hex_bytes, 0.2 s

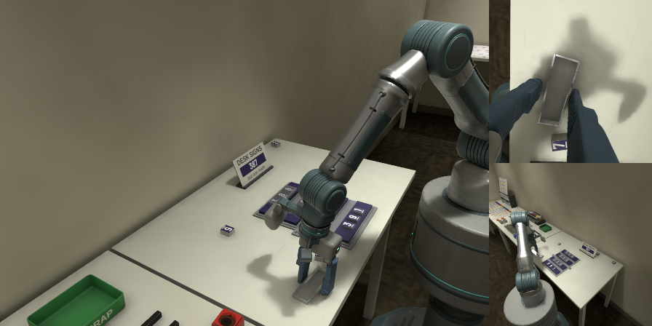R 139 663 730, -8 99 7, -79 -10 61, 48. Base. Camera 678, 0 44 90, 100 1 0

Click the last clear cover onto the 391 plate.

8007F9809800800800A68800800800
